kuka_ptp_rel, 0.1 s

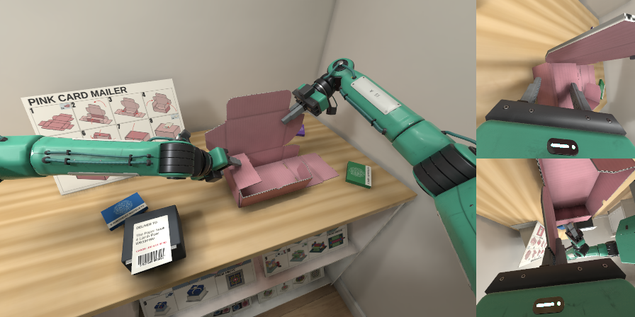R joints 84 25 -65 54 -51 96 -78, 705 -106 184, -33 76 -56, -91 -41 -1, 3. L joints 93 45 -99 125 45 -51 112, 581 64 78, 61 -46 -65, 2 -81 59, 60. Torso joints 547. Base. Camera 139 5 488, 76 5 -64, 7 -100 0

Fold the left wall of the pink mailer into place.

R: GRIP(0.0)
L: PTP_REL {A1 0.88, A2 -2.42, A3 -0.46, A4 -0.58, A5 1.04, A6 -4.74, A7 0.73}
L: GRIP(57.3)
